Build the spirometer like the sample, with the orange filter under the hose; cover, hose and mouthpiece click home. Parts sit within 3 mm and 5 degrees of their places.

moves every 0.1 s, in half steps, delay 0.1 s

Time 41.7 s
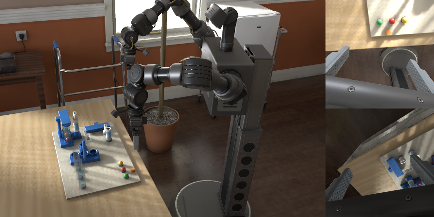C532 R465701656500600500507500400110e514610702 L479723553500600500492500600110e533633528

hold
R500496500 L500496500
R500486500e500488500 L500486500e500488500
R500474500e500472500 L500472500e500472500
R502460500e500460500 L500460502e500460500
R502452502e502456500 L502452502e502454502
R500446502e504454501 L502448502e502452502
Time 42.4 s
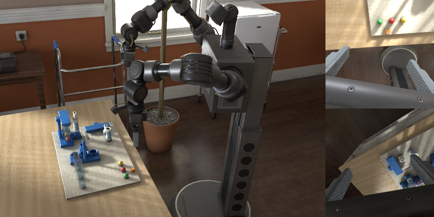C532 R465696656500600500507500400110e514605701 L479717553500600500492500600110e533628529

R500452500e502454500 L500450500e502454500
R500454500e500456500 L500454500e500456500
R500456500e500456500 L500456500e500456500
R500454500e500456500 L500456500e500456500
R502458502e500458500 L500458500e498458500
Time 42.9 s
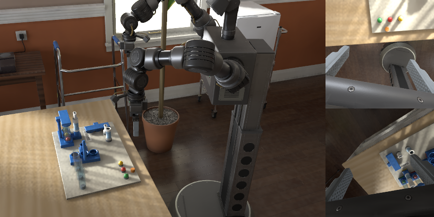C532 R465684656500600500507500400110e515593702 L479705553500600500492500600110e534616529

R502458502e500458500 L500458500e500458500
R500458500e500458500 L500458500e500458500
R500458500e500458500 L500458500e500458500
R500458500e500458500 L500458500e500458500
R500460500e500458500 L500458502e500458500
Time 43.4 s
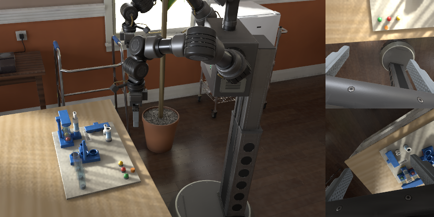C532 R465673656500600500507500400110e515582702 L479694553500600500492500600110e534605529

R500460500e498458500 L500458502e498458500
R500460502e498458500 L500460502e498458498
R500466502e496458501 L500466500e498462498
R500478500e496470499 L500478500e497472496
hold
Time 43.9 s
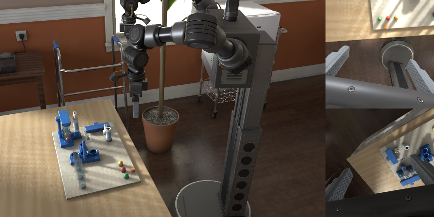C532 R465662656500600500507500400110e514572702 L479684553500600500492500600110e533594529

L500498500
hold
hold
hold
hold
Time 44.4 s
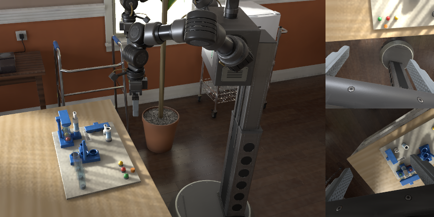C532 R465662656500600500507500400110e514570701 L479683553500600500492500600110e533593528

B501500505
R500498500 B503500514
B505500524
L501500496 B506500533
B508500541
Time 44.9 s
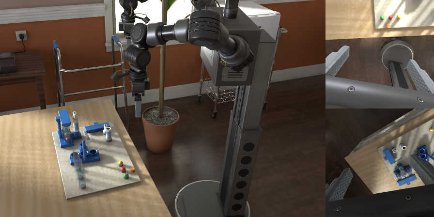C532 R464661652500600500511500401110e512570699 L482682549500600500489500599110e537593526

R501500496 B509500549
L502500498 B511501557
B512501564
B513501569
L502500498 B514501572
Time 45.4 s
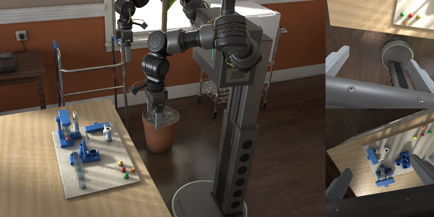C532 R463661626500600500530500404110e501570681 L501682529500600500470500595110e558593517

R502498498 B515501577
B516501581
B516501583
B516501584
B516501583
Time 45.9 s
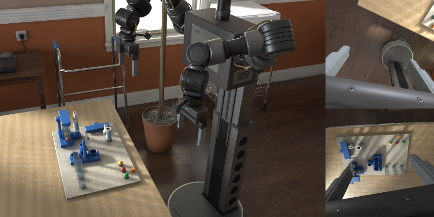C532 R470661588500600500555500417110e491570652 L534683505500600500444500583110e593593511

B516501583
B515501581
B514501576
B514501572
B513501568
